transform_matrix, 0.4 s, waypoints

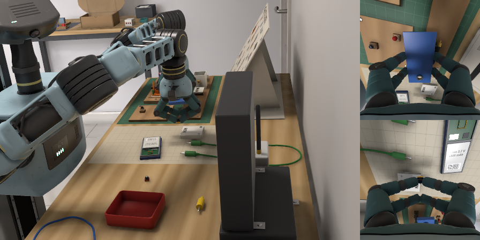R 395 125 50, 0 8 -100, -99 -14 -1, 5, tips 19 -10 109, 19 11 108, -19 7 108, -19 -7 108. L 351 296 62, 0 0 -100, 97 23 0, 45, tips 19 30 130, 19 -31 131, -19 -31 131, -19 30 131. Base. Camera 679 -940 517, -24 89 -39, 97 22 -9
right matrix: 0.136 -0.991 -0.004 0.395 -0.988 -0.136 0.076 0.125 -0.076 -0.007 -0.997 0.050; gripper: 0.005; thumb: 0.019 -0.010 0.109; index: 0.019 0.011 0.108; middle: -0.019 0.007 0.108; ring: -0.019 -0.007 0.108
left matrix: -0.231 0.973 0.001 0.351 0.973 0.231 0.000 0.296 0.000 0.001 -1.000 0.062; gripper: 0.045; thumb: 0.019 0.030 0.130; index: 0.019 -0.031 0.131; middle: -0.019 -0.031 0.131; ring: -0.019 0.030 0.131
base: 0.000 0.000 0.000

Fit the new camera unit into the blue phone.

right matrix: 0.211 -0.977 -0.013 0.345 -0.975 -0.212 0.071 0.054 -0.072 -0.002 -0.997 0.045; gripper: 0.000; thumb: 0.019 -0.008 0.108; index: 0.019 0.008 0.107; middle: -0.019 0.006 0.107; ring: -0.019 -0.005 0.107
left matrix: -0.232 0.973 0.001 0.351 0.973 0.232 0.001 0.296 0.000 0.001 -1.000 0.062; gripper: 0.030; thumb: 0.019 -0.006 0.116; index: 0.019 0.023 0.095; middle: -0.018 0.022 0.094; ring: -0.019 -0.023 0.097
